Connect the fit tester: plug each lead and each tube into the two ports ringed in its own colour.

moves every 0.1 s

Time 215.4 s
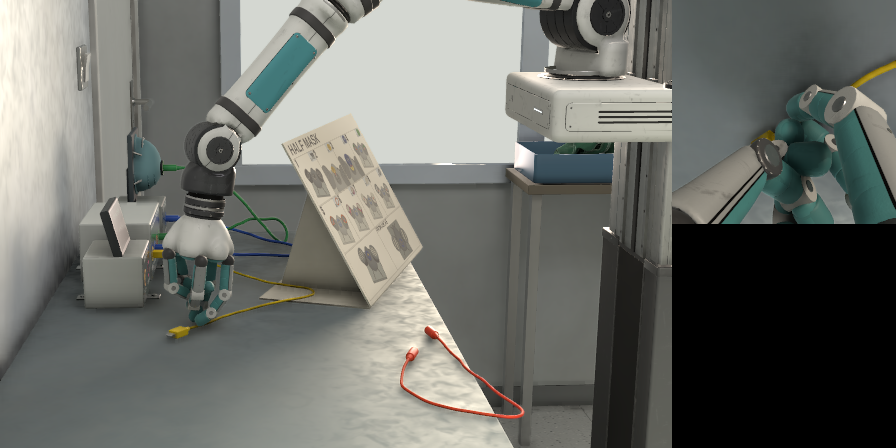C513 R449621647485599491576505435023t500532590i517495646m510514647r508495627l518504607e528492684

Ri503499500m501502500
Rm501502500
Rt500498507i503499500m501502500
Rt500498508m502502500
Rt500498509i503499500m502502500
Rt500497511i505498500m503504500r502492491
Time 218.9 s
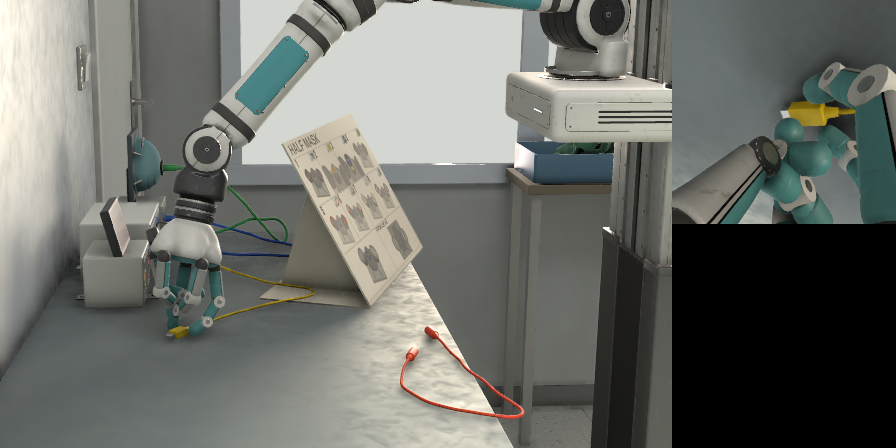C513 R444621635482594471596510473035t500531591i533490646m520528647r508494626l518504607e527495684

hold
Rt500497509i494502501m497495501
Ri495502501m496495501
Ri495502501m496495501
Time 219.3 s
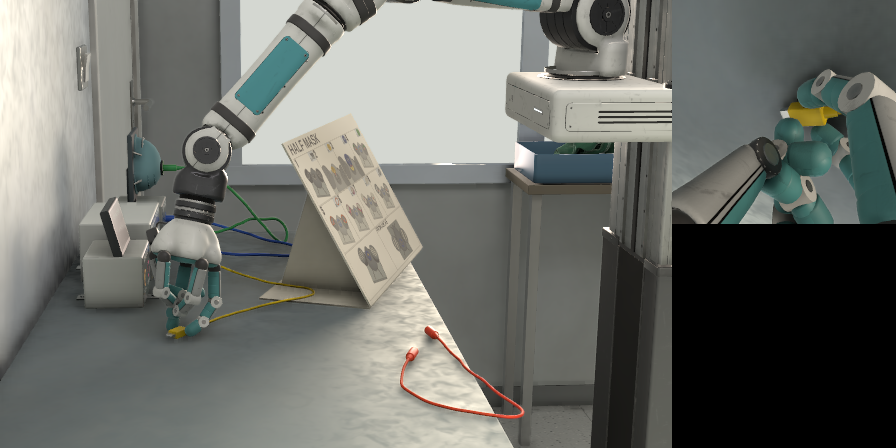C513 R444621635482594471596510473031t500531591i527491648m517523648r508494626l518504607e527495684

Ri494502501
Rt500497509i494502500m496495500
Ri495502500m497495500
Ri495503500m498494500
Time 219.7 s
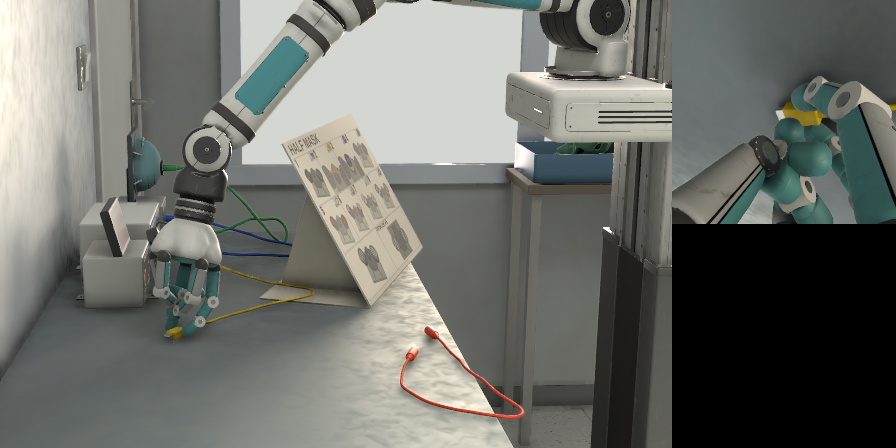C513 R444621635482594471596510473028t500531591i522491649m513520649r508494626l518504606e527495684

Ri495505500m499493500
Ri496506500m500492500
Ri496508500m502491500
Ri497509500
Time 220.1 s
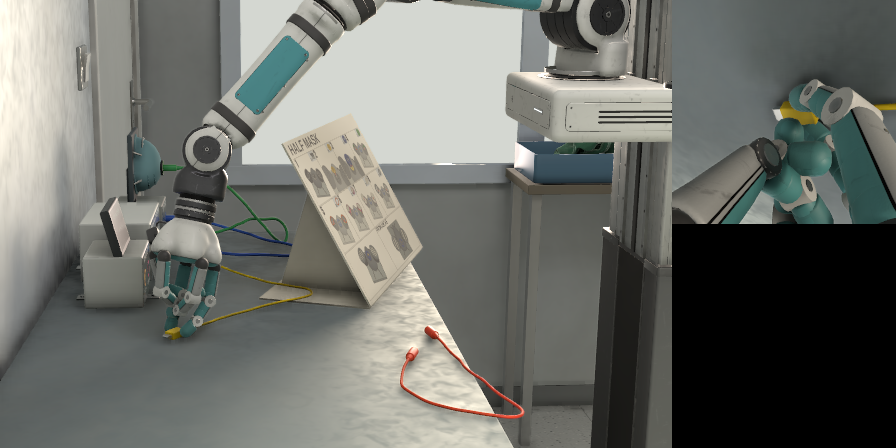C513 R444620635482594471596511473027t500532591i521492651m512518651r508494626l518504607e527495684

R501499501
R502495501
R503491502
R503484507499503500500
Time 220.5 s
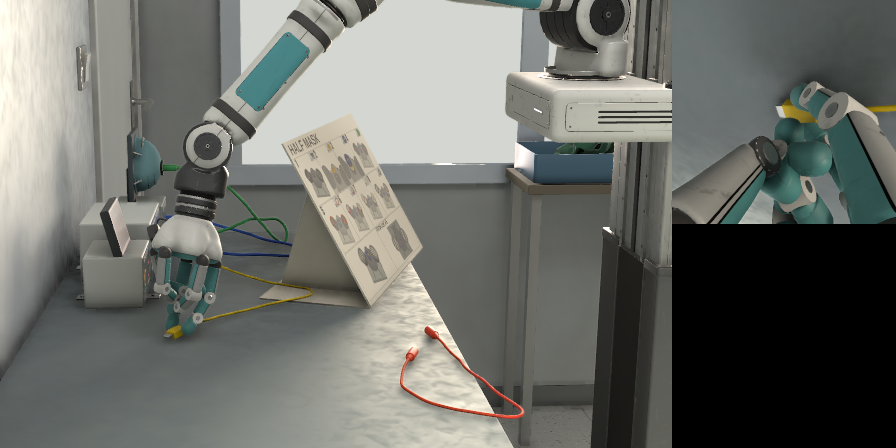C513 R444619635481594471596511473027t500532592i522492653m512519652r508494626l518504606e527493685

R504482514499507500500
R502484522500512500500
R501490528500515500500
R501494531500517500500
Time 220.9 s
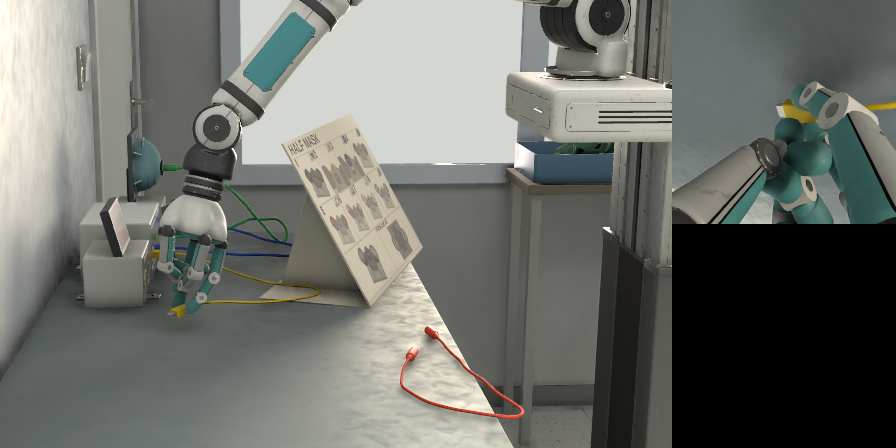C513 R445613643477594474590510458027t500532591i522492653m512519652r508494626l518504607e528484688

R501495531500518500500
R500495531500518500500
R499495531500518500500
R499496531500518499500
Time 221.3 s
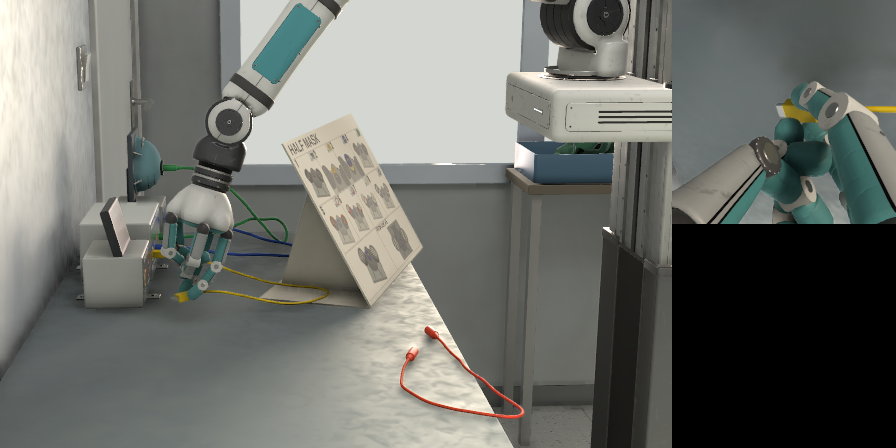C513 R444611657471594481576510435027t500532591i522492653m512519652r508494626l518504606e529478692

R498496531500518500500
R498498531501518500500
R497498530501518500500
R495498528500517500500
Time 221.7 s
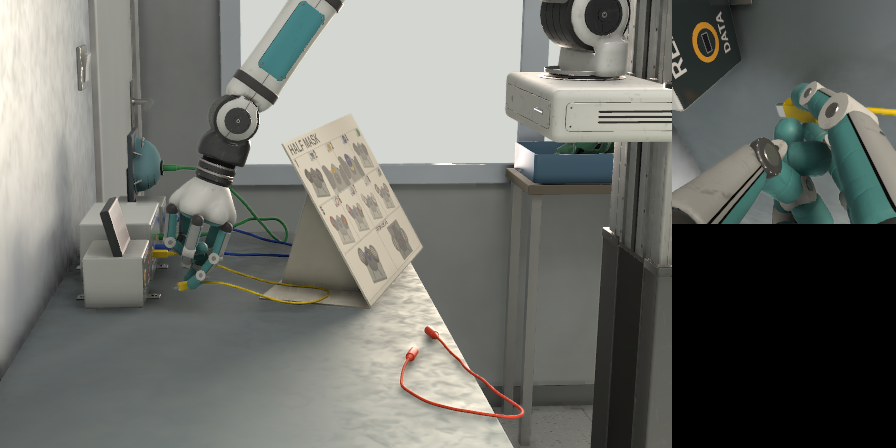C513 R443611670467594490556510418027t500531591i522492653m512519652r508494626l518504607e529476696

R494499526500516499500
R492500522500514499500
R488501517500511500500
R488501510500507500500
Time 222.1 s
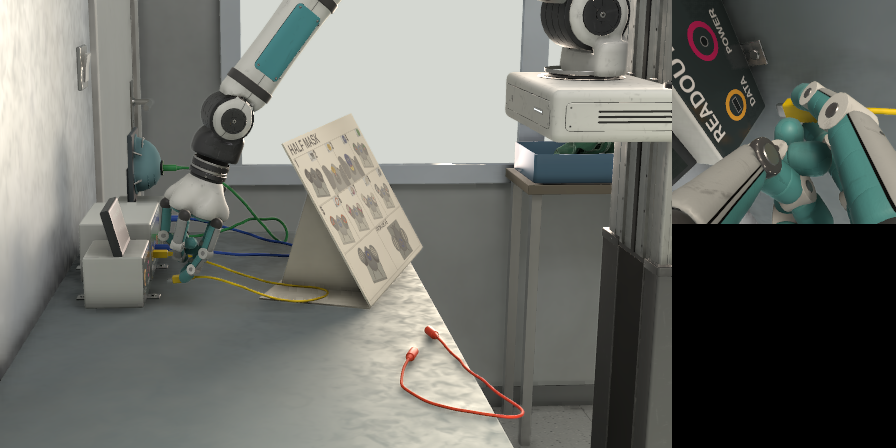C513 R439611679467594496538510408027t500532591i522492653m512519652r508494626l518504607e527477699

R490501505
R494499502
hold
hold
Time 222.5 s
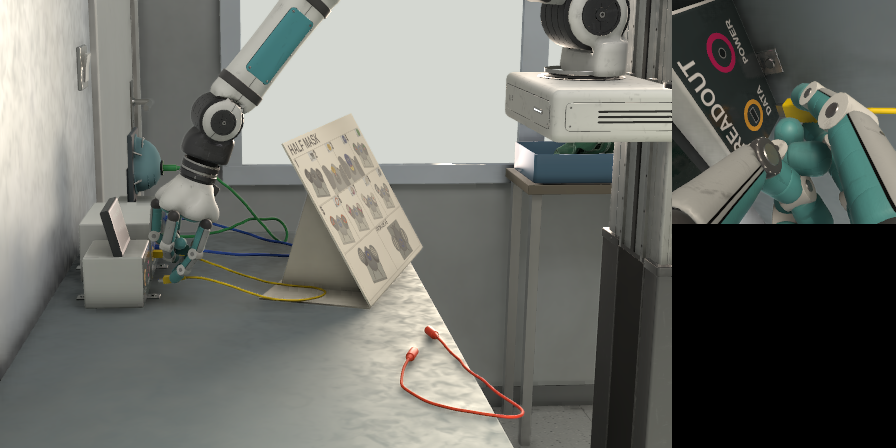C513 R436611680467594497535510407027t500531591i522492653m512519652r508494626l518504607e526479700

hold
R500499501501500502500
R497499500501499503500
R495498500502498504500
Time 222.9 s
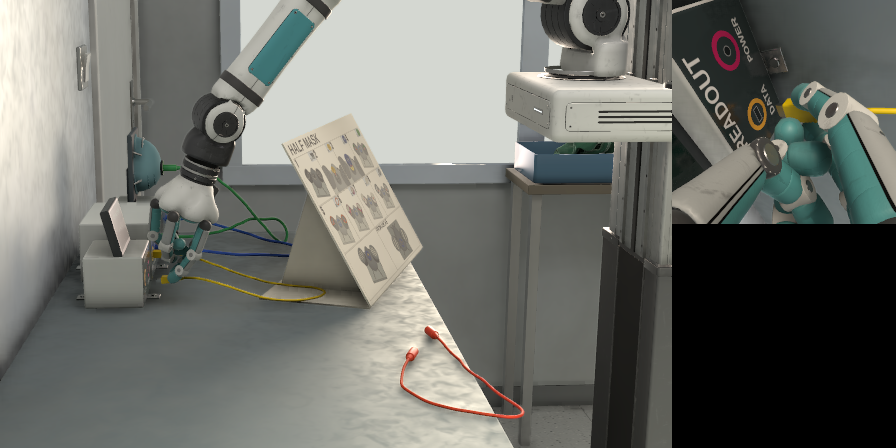C513 R435611680465594498536511407027t500532591i522492653m512519652r508494626l518504607e526480699

R493498500502497505500
R495498499502497504500
R497498499502498503500
R498498500501499502500
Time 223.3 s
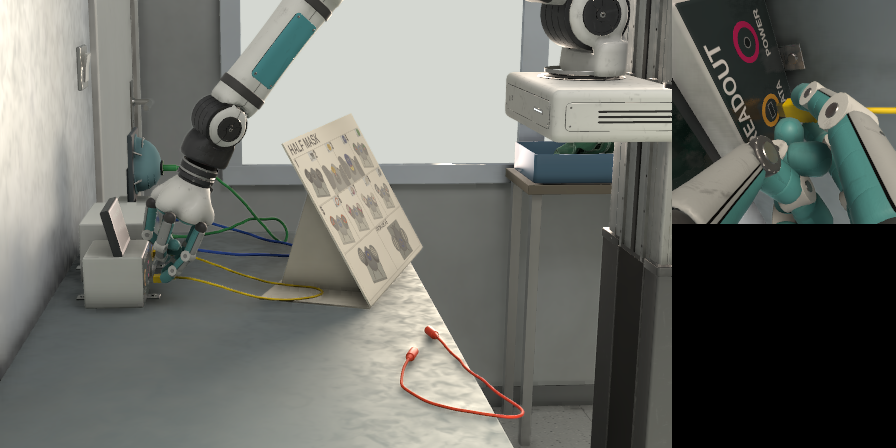C513 R432611679459591500538517409027t500532591i522492653m512519652r508494626l518504606e526480698

hold
R501499501
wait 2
R500498501
R498498501
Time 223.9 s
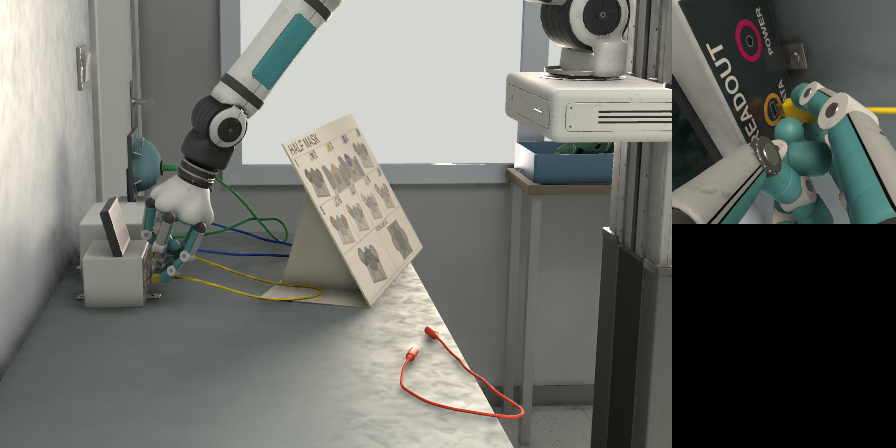C513 R431611679459591500539517409027t500532591i522492653m512519652r508494626l518504606e526480698

R497499501
R496499501
R496498501
R496498501
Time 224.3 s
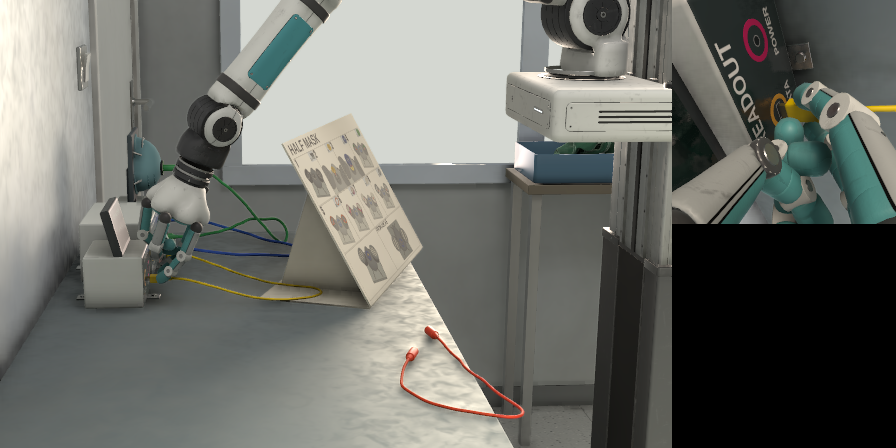C513 R430611679459591500539517409028t500531591i523493653m514520653r508494626l518504607e526481698

hold
hold
R498499500
hold
